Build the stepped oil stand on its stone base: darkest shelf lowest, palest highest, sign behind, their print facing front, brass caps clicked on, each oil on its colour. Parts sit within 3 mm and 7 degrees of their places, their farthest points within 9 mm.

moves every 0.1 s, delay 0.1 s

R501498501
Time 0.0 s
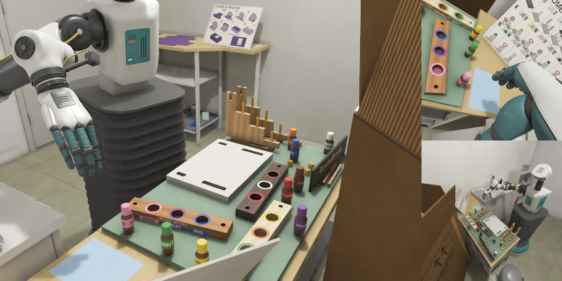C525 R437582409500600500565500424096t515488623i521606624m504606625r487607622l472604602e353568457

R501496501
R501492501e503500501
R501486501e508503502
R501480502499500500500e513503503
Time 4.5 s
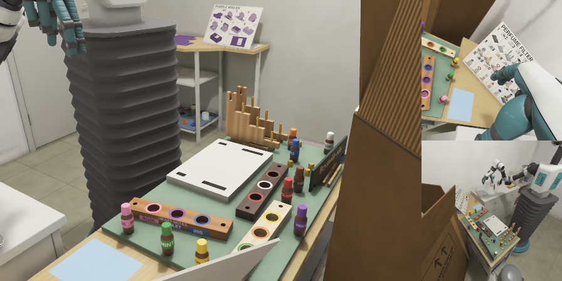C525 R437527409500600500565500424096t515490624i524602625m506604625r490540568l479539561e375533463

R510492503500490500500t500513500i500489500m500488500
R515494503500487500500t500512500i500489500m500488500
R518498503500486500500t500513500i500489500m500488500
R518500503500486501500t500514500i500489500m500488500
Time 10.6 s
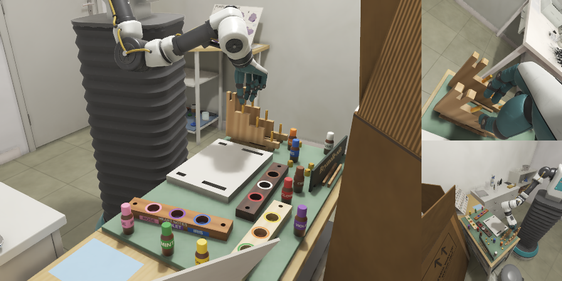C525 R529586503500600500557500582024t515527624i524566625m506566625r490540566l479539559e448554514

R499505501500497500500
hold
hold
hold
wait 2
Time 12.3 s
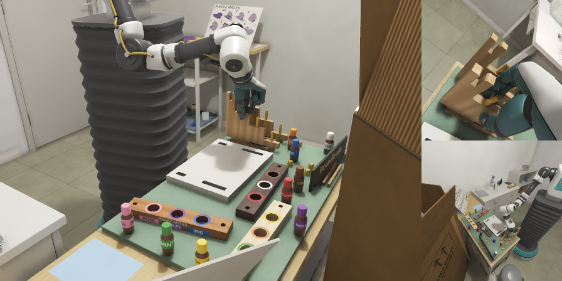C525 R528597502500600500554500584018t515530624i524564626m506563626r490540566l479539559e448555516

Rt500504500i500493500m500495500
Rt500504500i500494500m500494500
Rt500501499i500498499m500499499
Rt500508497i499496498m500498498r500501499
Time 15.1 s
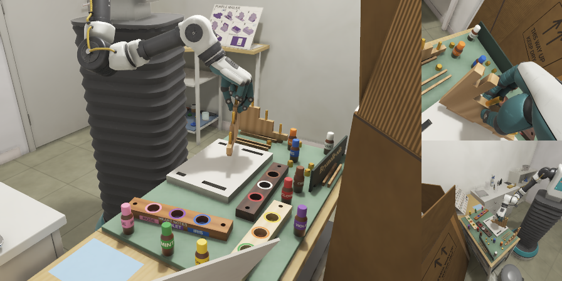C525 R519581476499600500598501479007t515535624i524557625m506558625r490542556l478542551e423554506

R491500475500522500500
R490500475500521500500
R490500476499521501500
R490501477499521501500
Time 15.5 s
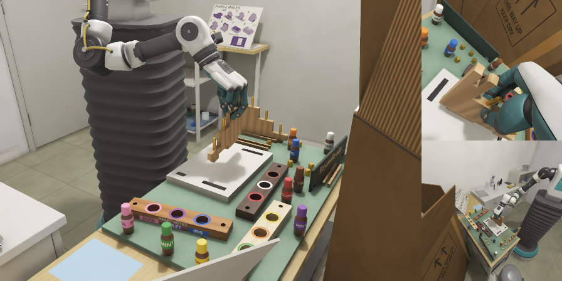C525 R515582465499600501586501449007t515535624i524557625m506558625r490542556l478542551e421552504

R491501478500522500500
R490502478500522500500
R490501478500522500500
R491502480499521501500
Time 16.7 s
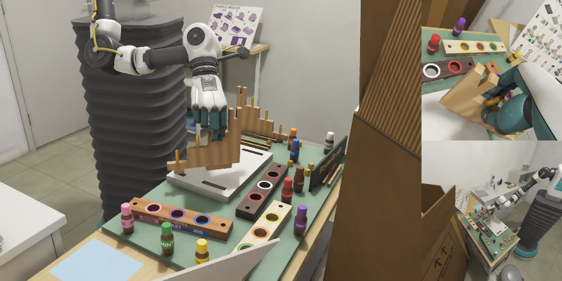C525 R504586441499600503515503401007t515535624i524557625m506558625r490542556l478542551e431552504

R495502492500522501500
R495502493500522501500
R496502494499521500500
R496502495500521500500
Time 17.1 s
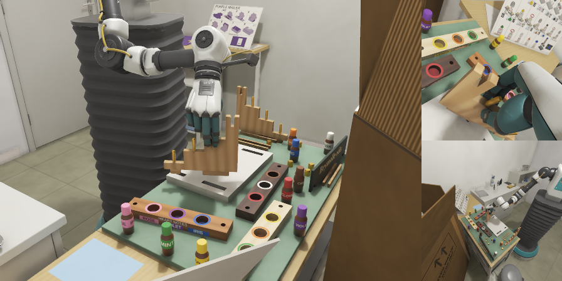C525 R502588437500600503486503401007t515535624i524557625m506558625r490542556l478542551e438551504

R497502497500521500500t503515495m499492496r500501500
R498501497500521500500
R498501499500518500500
R499500500500514500500
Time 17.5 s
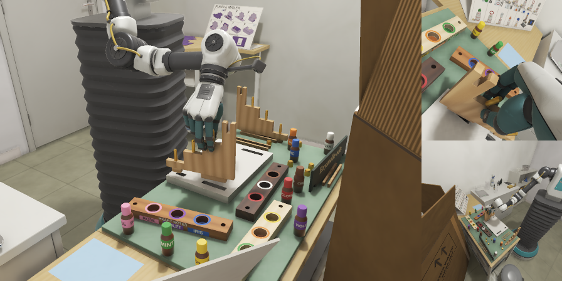C525 R501589435501600503458503409007t516535624i524557625m506557625r490543556l478542551e446550505

R499499501500509501500
hold
hold
hold
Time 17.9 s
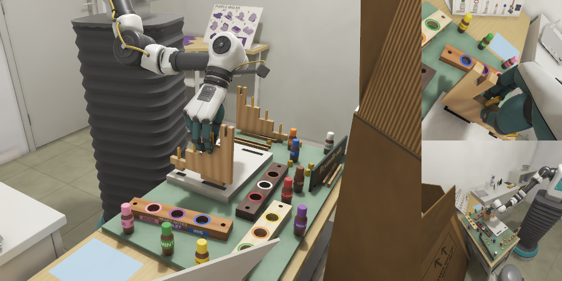C525 R501590435501600503446503416007t516535624i524557626m506557625r490543556l478542551e450548505

R500501503498499499500
R501504504496499499500
R501505504497499499500
R501504502
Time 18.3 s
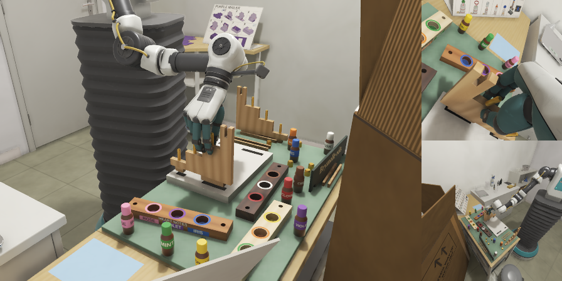C525 R501591436501600501447501415007t516535624i524557626m506557625r490543556l478542551e449549506

R500505501
R500506501
R499503501
R499501502
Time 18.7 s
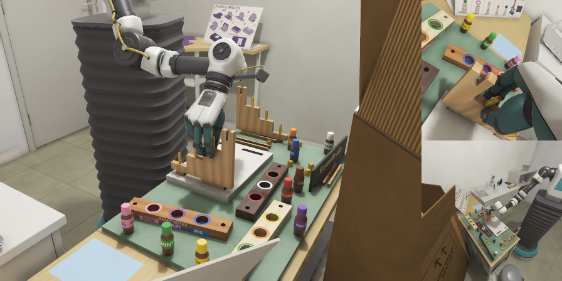C525 R502594436502600499447500415007t516535624i524557626m506557625r490543556l478542551e450550507

Rt501515495m500494498
hold
R498500502
R497502502500500500500t502522491i498489496m499490495
R497506503499499498500t502526489i498487495m499488494
R496509503t502527489i497486495
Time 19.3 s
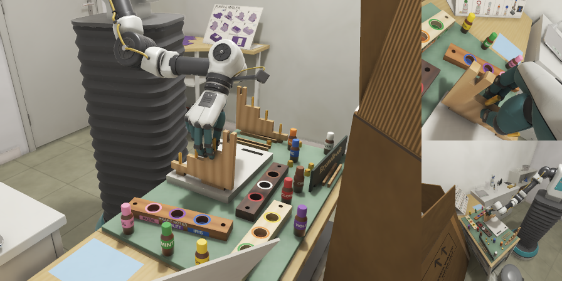C525 R502594435502600499447500415007t516536624i524557626m506557625r490543556l478542551e450550507

R496510504
R496510503500500499500
R497510503500500499500
R497508503
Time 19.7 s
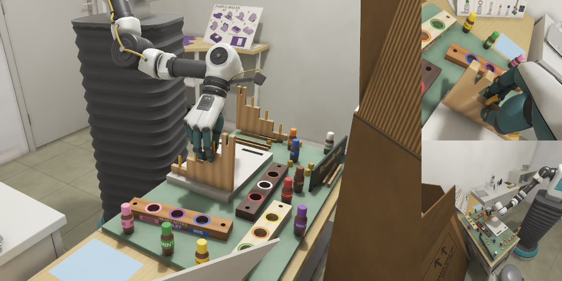C525 R501596436505600497448500415006t516536624i523557626m506557625r490543556l478542551e448551508

R498503502
R499501502502500502500
R499500502
hold
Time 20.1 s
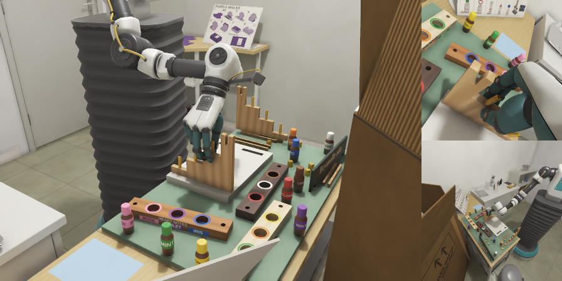C525 R501596436504600498448501415006t516536624i523557626m506557625r490543556l478542551e447551508

hold
R498501502t501520492i498489496m500491496
Rt500507498i500496499m500497499
Rt500499500i500501500m500501500
Rt500497500i500503500m499503500
R499501502t500495500i500505500m500505500
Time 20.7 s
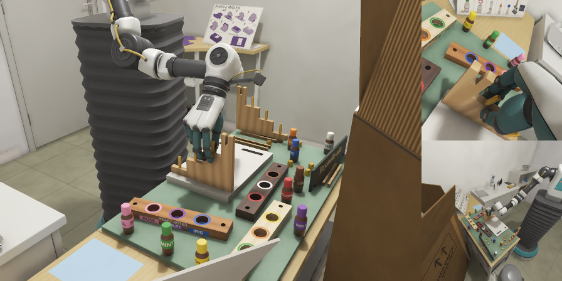C525 R501596436504600498448501415009t516534624i524559626m506558625r490543556l478542551e448551508

Rt499492500i500510499m500509500r500499502l500499501
Rt499494500i500507499m500507500r500498506l501498505
Rm500504500r500499504l500499504
R500496501i500500501r500499503l500499503
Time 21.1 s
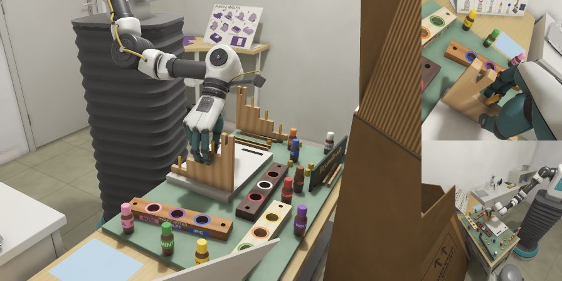C525 R501597436504600499448501415024t515528624i524566625m506566625r490542558l478541553e448551508

R499486501i500499500r500500502l500500502
R499473501i500499500
R499460502500494500500t500501500r500500502
R500454503500488500500r500500502l501500502
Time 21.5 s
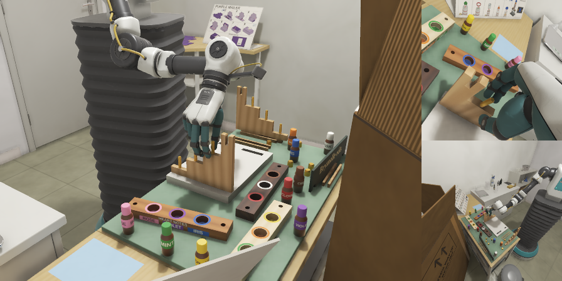C525 R501591436504600499448501414025t515527624i524566625m506567625r490541562l478540557e447551507

R501453505500482500500r500500502
R502456507500480500500r500500502
R502460510500478501500l500500501
R503464512500478501500r500499501
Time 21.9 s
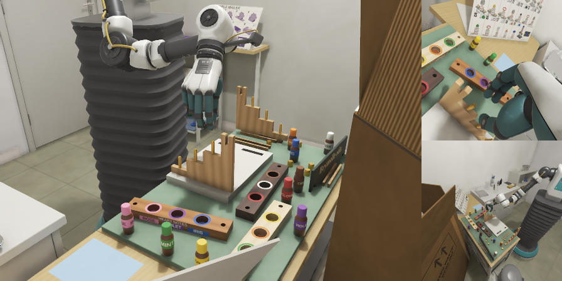C525 R501574438504600500470501405024t515528624i524566625m506567625r490541565l479540558e441549502

R505468514500478500500r500499501l500499501
R506471516500479500500
R507474518500479500500
R508476520500478500500
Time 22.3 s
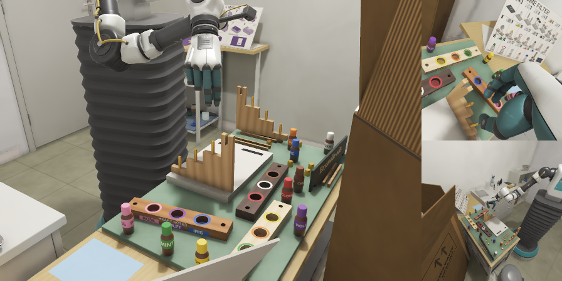C525 R503562443503600500499500400024t515528624i524566625m506567625r490540566l478539560e436548499

R509479521500478500500
R510481522500478500500
R511484524500478500500
R511485526500478500500
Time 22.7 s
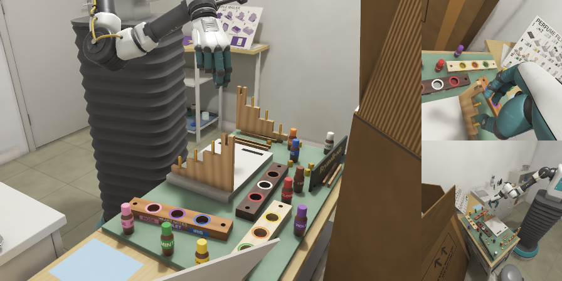C525 R507554451503600501529500404024t515528624i524566625m506567625r490540566l478539560e432546496

R512487527500479501500
R512489527500479501500
R513492528500479500500
R514493529500478500500
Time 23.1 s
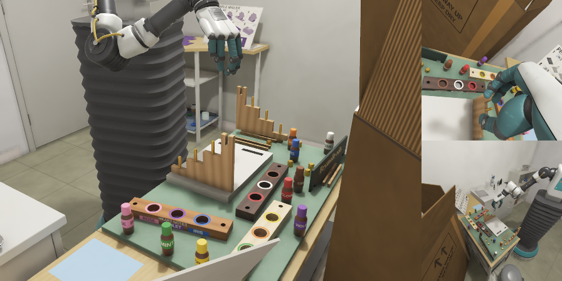C525 R511550461501600501555500416024t515528624i524566625m506567625r490540566l478539560e433547497

R514495529500478500500
R514496529500478500500
R514498530500479500500
R515500531500479500500
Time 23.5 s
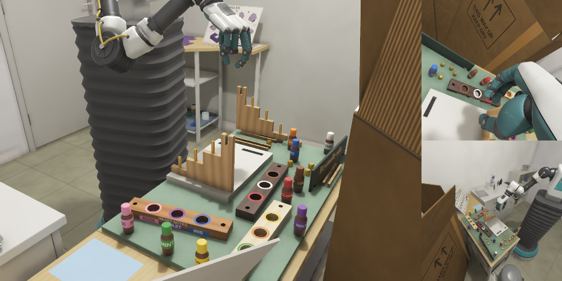C525 R517549472501600501577500436024t515528624i524566625m506567625r490540566l478539560e436549501

R515502531500479500500
R515503531500478500500
R514504530500478500500
R513505529500478500500
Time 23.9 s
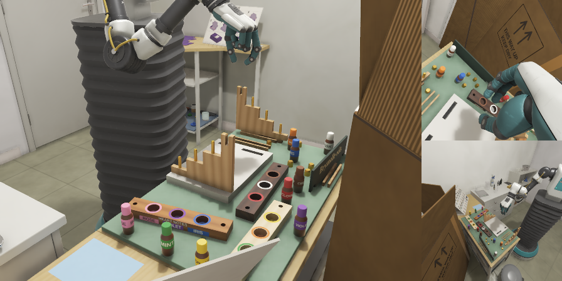C525 R523550483500600501592500461024t515528624i524566625m506567625r490540566l478539560e442553508

R513508529500479500500
R513509529500478500500
R512511528500478500500
R511512526500479499500
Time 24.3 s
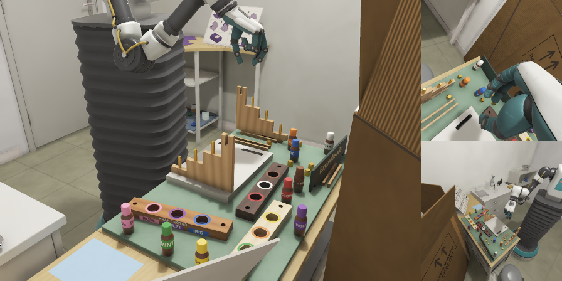C525 R528554494500600501600500490024t515528624i524566625m506567625r490540566l478539560e447555516

R511514526500479499500
R510515525500478500500
R509516523500478500500
R509518522500479500500
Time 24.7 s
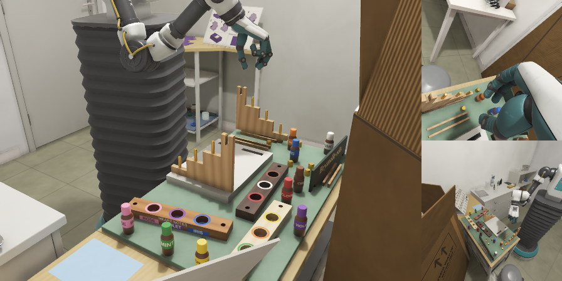C525 R532560503500600501598500519024t515528624i524566625m506567625r490540566l478539560e450557522

R508520520500479500500
R507521519500479500500
R505523516500479499500
R505525515500478499500
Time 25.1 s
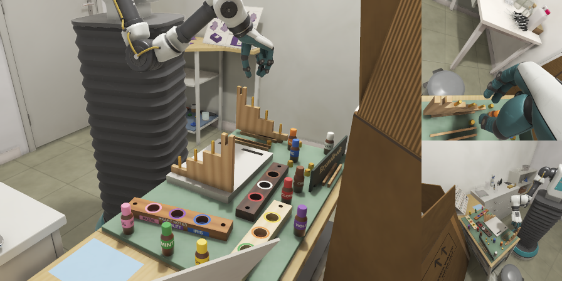C525 R535568511499600500589500546024t515528624i524566625m506567625r490540566l478539560e453557526

R504527513500478500500
R503528511499479500500
R502529508500479500500
R502528506500480499500
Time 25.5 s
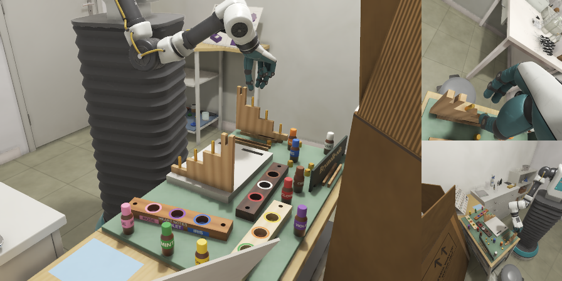C525 R537580515500600500571500570024t515528624i524566625m506567625r490540566l478539560e455557528

R501524504500484499500
R500518503500488499500
R499509502500493500500
R499502501
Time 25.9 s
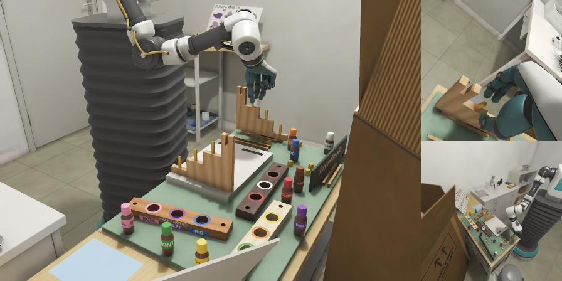C525 R538589516500600500555499583024t515528624i524566625m506567625r490540566l478539560e457556528

R499499501
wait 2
R499506501499500500500
R500513501
R500518502499500500500
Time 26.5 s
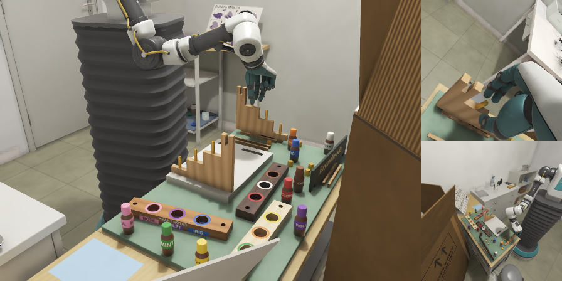C525 R537590516500600500554500584024t515528624i524566625m506567625r490540566l478539560e458556528

R500516501t500504500i500495500m500496500
R499511501
R499506501t500504500i500495500m500496500
Rt500504500i500495500m500496500
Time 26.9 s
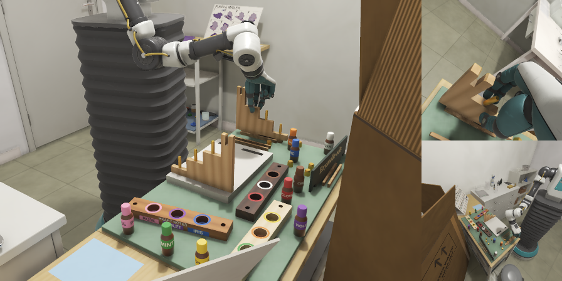C525 R538597516500600499554501584018t515530624i524563625m506564625r490540566l478539560e457556529

R500500502t500504500i500495500m500496500
Ri500495500m500496500
Ri500498500m500495500
Rt500499500i500500499
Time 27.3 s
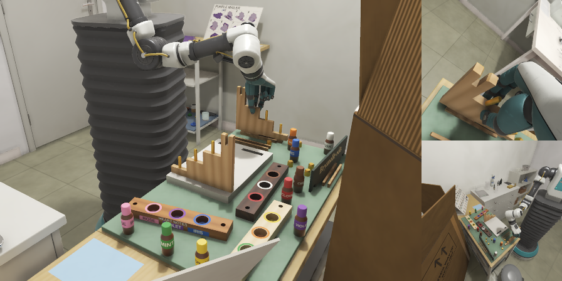C525 R538598516500600499554501584010t515534624i524558626m506559625r490540566l478539560e457556530

Rt500501500i500498500m501500500
Rt501508498i499495499m500499499l501500499
R499493501500501500500t501514496i499493498m500496498r500500497l501500497
R499484501500502500500t502517494i498491497m499493497
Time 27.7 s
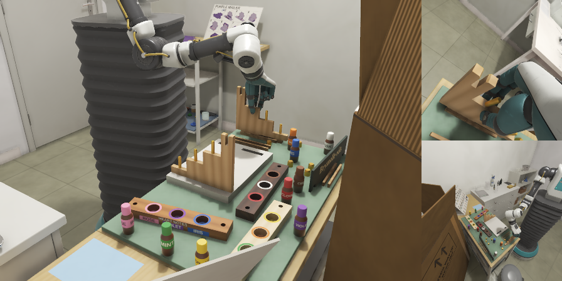C525 R538598516500600499554501584010t515533625i524557626m507558625r490540566l479539559e457556530

R499479500500506500500r500500497
R499483500500512500500t502516495i498491497m499493497r500500497l501501497
R498490499500518500500i498490496
R498492498499521500500r500500497
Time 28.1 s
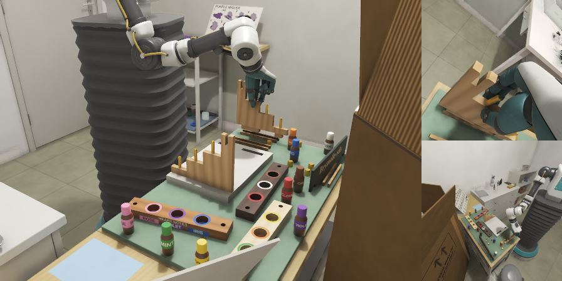C525 R538592516500600499561500579007t515535624i524557626m506558625r490540562l479539556e456557529

R498492496499522500500r500500497l500500498
R497492495500522500500
R497493493500521500500r500501497l500500498
R497493492500521500500
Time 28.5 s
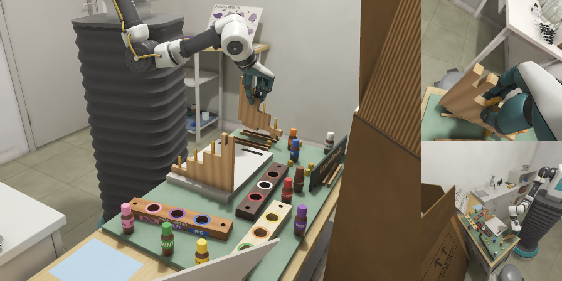C525 R537590514499600499581501558007t515535624i524556626m506557625r490540559l479540553e450559532

R497494491500521500500
R497494490500522500500r500501499l500501499
R497495490499522500500
R497495489499522500500
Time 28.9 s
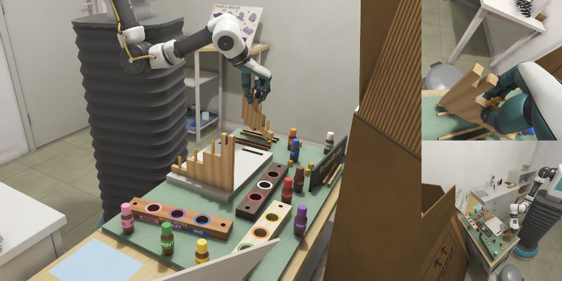C525 R536588510499600500594501533007t515535624i524556626m506557625r490541557l479540552e446561534

R497495489499521500500r499501499l500501499
R497495488499521500500
R498495488500521500500
R498497488500522500500
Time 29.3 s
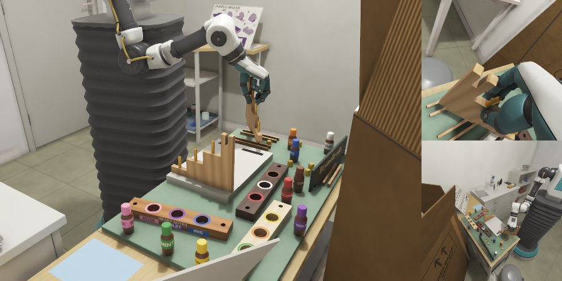C525 R534587505499600499600501504007t515535624i524556626m506557625r490542556l478541551e444562537

R498497488499521500500
R497497489499521500500
R498497489499521500500
R498497489500522500500
